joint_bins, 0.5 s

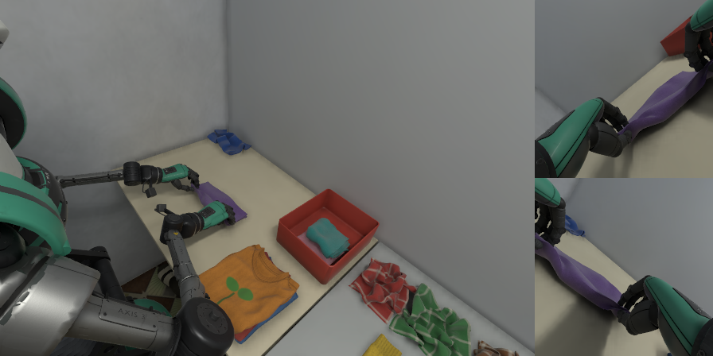R joints 45 33 -90 105 -25 -66 93, 467 -12 37, 46 6 -88, 87 14 47, 4, tips 15 42 122, 21 61 125, 4 61 126, -13 56 122, -28 57 110. L joints -13 28 -15 114 -10 -30 35, 465 191 39, 46 -6 -89, -88 11 -46, 2, tips 18 -43 121, 21 -60 125, 4 -59 125, -12 -54 122, -28 -56 109. Torso joints 310. Base. Camera 166 -516 707, 54 55 -63, 76 -65 8

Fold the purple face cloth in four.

124 131 123 138 122 119 131 0 128 128 128 128 128 128 128 128 128 128 128 128 128 128 128 112 126 133 138 121 131 129 0 128 128 128 128 128 128 128 128 128 128 128 128 128 128 128 128 128 128 128
